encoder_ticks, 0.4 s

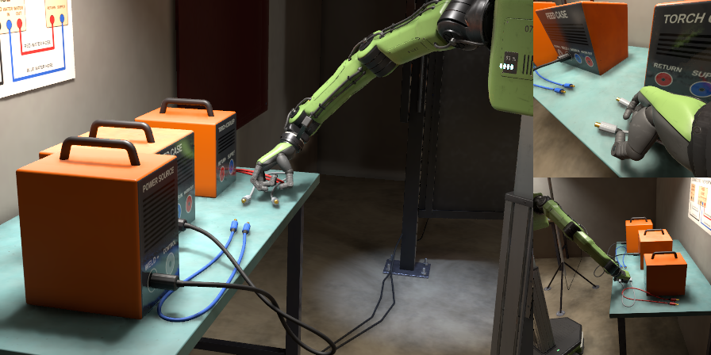R joints -48 68 47 47 118, 203 -634 26, 25 51 -82, 82 -57 -11, 15, tips 17 26 106, 17 68 108, 6 43 75, -10 40 66. Torso joints 806. Base. Camera 1367 856 588, -59 -77 -27, -80 60 1
1502,2824,2583,2585,3389,15,17,26,106,17,68,108,6,43,75,-10,40,66,806,0,0,2048

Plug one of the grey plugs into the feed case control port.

1551,2773,2586,2552,3312,15,17,26,106,17,67,108,6,44,75,-10,40,66,806,0,0,2048
